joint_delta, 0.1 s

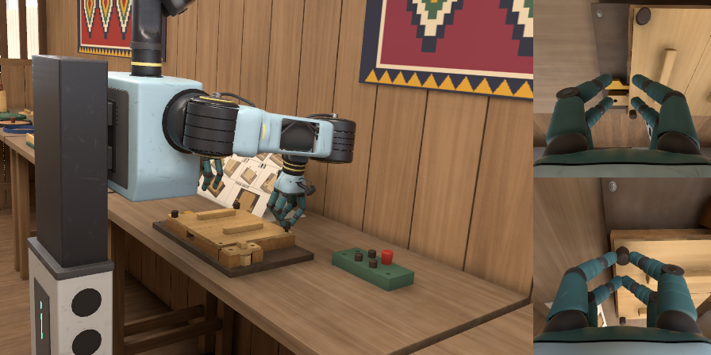R joints 84 10 -97 77 -89 75 67, 475 43 885, -4 13 -99, -100 -1 4, 12, tips 19 -13 130, 19 15 130, -19 5 127, -19 -5 127. L joints 90 79 -96 125 -93 85 -43, 381 299 934, 0 0 -100, 0 -100 0, 25, tips 18 20 131, 19 -21 131, -19 -21 131, -19 21 131. Torso joints 696. Base. Camera -428 -1058 1313, 59 78 -22, 80 -59 6

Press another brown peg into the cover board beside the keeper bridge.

R486495492487492487494488t500525487i500461474m500472479r500528480 L500498500497501500498500t500500500i500500500m500500500r500500500 B500500500
